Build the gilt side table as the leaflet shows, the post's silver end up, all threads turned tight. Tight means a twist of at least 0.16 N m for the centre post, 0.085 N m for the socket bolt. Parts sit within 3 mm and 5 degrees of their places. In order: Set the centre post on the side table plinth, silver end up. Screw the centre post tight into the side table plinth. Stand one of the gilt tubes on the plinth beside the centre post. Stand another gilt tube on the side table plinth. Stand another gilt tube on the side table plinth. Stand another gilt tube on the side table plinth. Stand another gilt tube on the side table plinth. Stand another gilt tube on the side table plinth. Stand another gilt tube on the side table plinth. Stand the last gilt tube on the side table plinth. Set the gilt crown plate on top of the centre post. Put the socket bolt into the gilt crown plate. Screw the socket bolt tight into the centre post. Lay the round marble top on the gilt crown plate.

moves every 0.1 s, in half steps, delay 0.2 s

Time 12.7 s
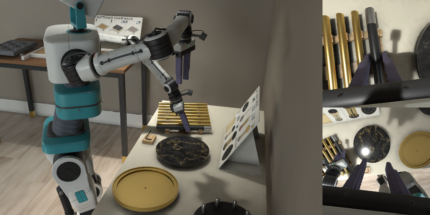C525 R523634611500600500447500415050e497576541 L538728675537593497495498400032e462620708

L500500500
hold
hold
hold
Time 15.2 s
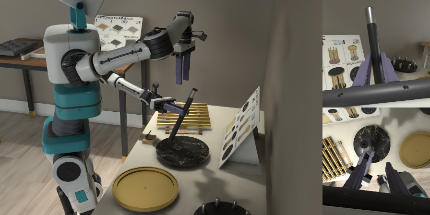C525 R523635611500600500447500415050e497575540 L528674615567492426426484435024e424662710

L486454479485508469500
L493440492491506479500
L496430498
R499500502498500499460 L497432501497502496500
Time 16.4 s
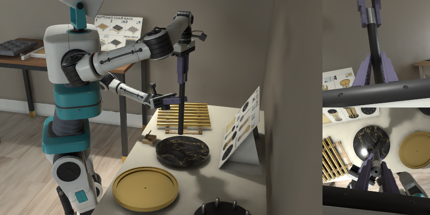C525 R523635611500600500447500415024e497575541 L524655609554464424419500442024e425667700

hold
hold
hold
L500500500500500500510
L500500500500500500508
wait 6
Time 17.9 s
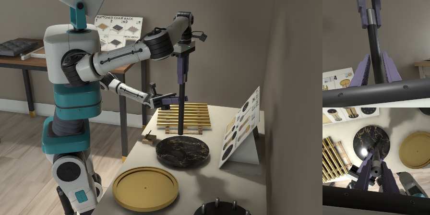C525 R523635611500600500447500415024e497576541 L523656610554464424419500442032e424667701

R531516396500494500500 L487534545526488537500
R533520388500494500500 L494540549528486540500
R533518393499494502500 L496542562529486539500
R532516395499494502500e474516431 L496546571529484539500
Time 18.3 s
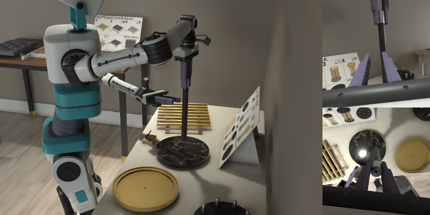C525 R527638598501600500449501414024e496578530 L517664623564484425423493436029e413661716

R534516391500494500500e473514437 L498550574527484538500
R533518390498494499500e471518441 L499552577527484538500
R532518392498494499500e471518448 L501554582529482539500
R533518393500494500500 L504556584529480539500
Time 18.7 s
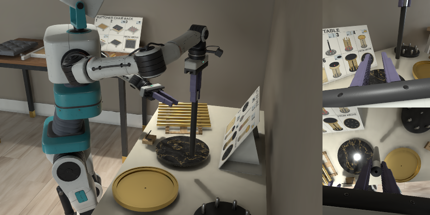C525 R535642574500600501453501412024e490583513 L516674638572520434435487425029e413644731

R534518391500494500500 L505556583527480538500
R532518392497494501500 L504556580527480538500
R524512418 L504556575528480540500
R511504463 L505556571526478539500
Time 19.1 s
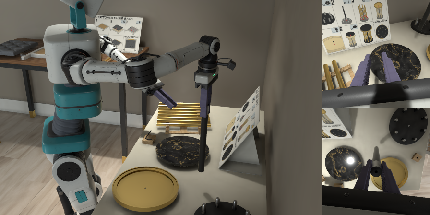C525 R542647550500600501457501409024e484588502 L517686656570553452451487414029e420626739

L505554566526478539500
L504552559526478539500
L503550549525476538500
R500498500 L499552543525476538500
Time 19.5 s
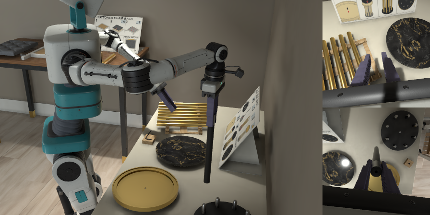C525 R545649539500600500459500409024e482589500 L518698672556579476469493405029e429618737

L499550536525476538500
L496550528523474538500
L495536518516480529500
L494516506508490514500
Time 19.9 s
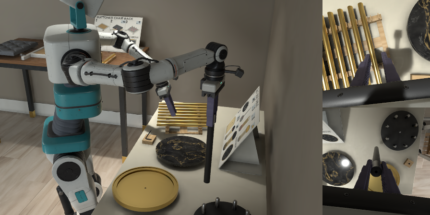C525 R545649539500600499459499409024e482589500 L518710682532595500487505401029e444618728

hold
hold
hold
hold
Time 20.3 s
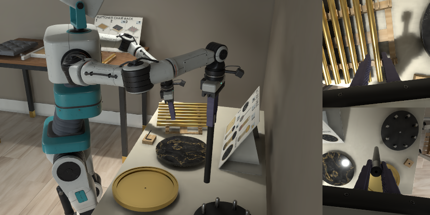C525 R545649539500600500459500409024e482589500 L517714684518598510496511401029e451620721

hold
R500494500
hold
hold
hold
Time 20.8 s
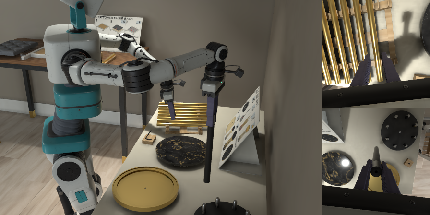C525 R545648539500600500459500409024e482589500 L517714684519598510496511401029e451620721

R510498457
R522500414501500498500
R528502394
R529502397
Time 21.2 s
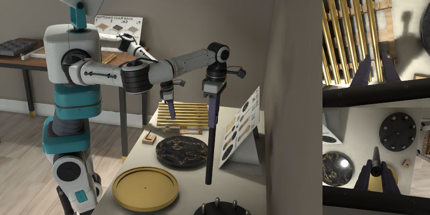C525 R547648533500600500459500409024e481589499 L517714684519598510496511401029e451620721

R527500401e498496499
R526500407
R522506421
R516516441
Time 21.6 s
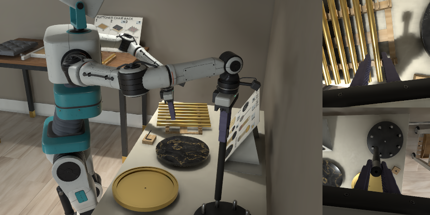C525 R553649510500600501459501409024e479591497 L517714684519598510496511401029e451620721

R512528461
R507534479
R502530492
R498522499
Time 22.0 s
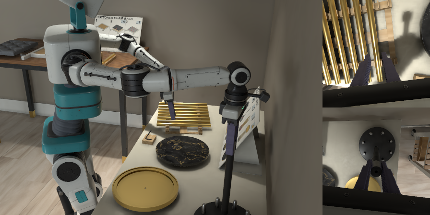C525 R556655498501600500459501409024e481592498 L517714684519598510496511401029e451620722

R499510502
hold
hold
R498500499
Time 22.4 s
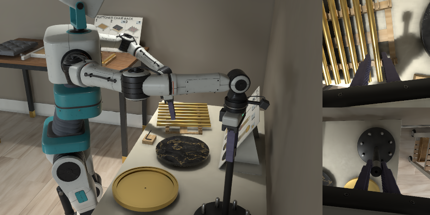C525 R557659498501600500459500409024e481594498 L517714684519598510496511401029e451620722

R498502499
R498504499
R499506502
R499508502
R500506500
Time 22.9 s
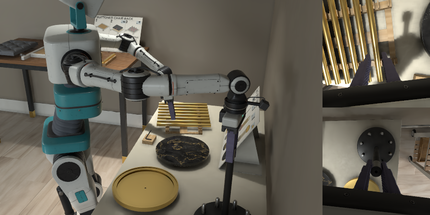C525 R556660498501600500459500409024e481595498 L517714684519598510496511401029e451620721

R500504500
R500504500
hold
hold
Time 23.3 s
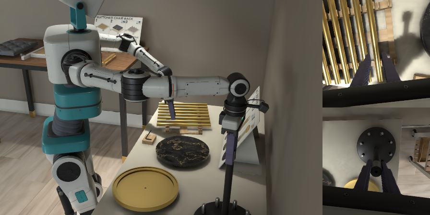C525 R557662498501600500459500409024e481595498 L517714684519598510496511401029e451620721

hold
R497502501500546500500
R497502501500594500500
R499502502500610500500
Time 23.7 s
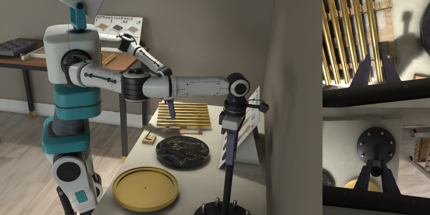C525 R557662498501600500455500411024e481595498 L517714684519598510496511401029e451620721

R500502500500610500500
R500502500501610498500e501494498
R499502502501612498500
R500502500500612500500
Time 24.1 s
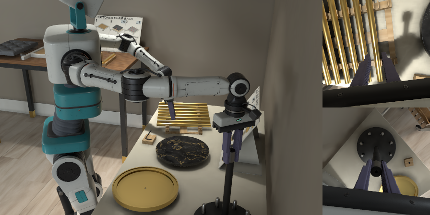C525 R557662498501600500404500473024e481596498 L517714684519598510496511401029e451620721

R500502500500610500500
R500502500501610498500
R500502500500610500500
R500502500500612500500
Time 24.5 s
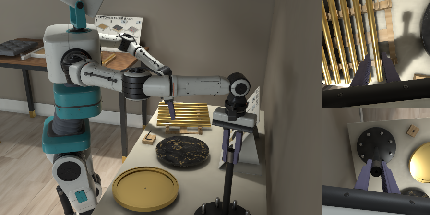C525 R557662498500600499416500554024e481595498 L517714684519598510496511401029e451620721

R500502500500612500500e499494502
R500502500500610500500
R500502500500610500500
R500502500500612500500
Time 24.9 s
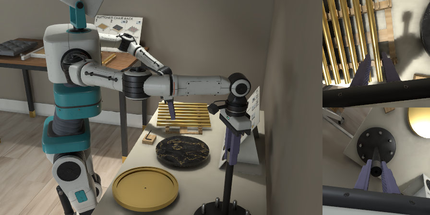C525 R557662498499600500485500599024e482594499 L517714684519598510496511401029e451620721

R500502500500612500500
R498502499500610500500
R498502499500610500500
R500502500500610500500
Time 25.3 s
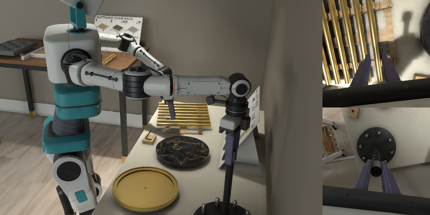C525 R557662498499600500564500577024e482594499 L517714684519598510496511401029e451620721

R498502499500610500500e498492499
R498502499500612500500
R498502499500612500500
R498502499500610500500
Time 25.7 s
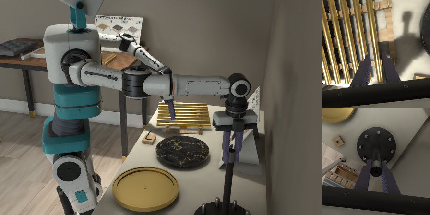C525 R557662498500600501600500503024e482594499 L517714684519598510496511401029e451620721

R498502499500610500500
R498502499500612500500
R498502499500604500500
R498502499500564500500 L500500500
